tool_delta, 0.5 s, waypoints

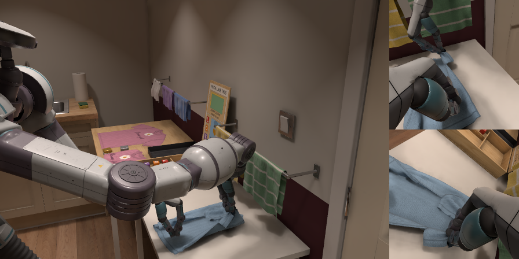R 122 656 1070, 15 94 -29, -35 33 88, 0, tips 20 51 153, 31 60 154, 6 64 155. L -81 687 969, 19 94 -27, -89 4 -45, 0, tips 20 -52 153, 30 -66 155, 6 -64 154. Base. Camera 1543, 0 31 95, 100 1 0

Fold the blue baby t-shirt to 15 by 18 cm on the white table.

R500506492505500497500t505528488i497482491m501490495 L497501497500504500500t501498499i500502500m500501500 B500500500
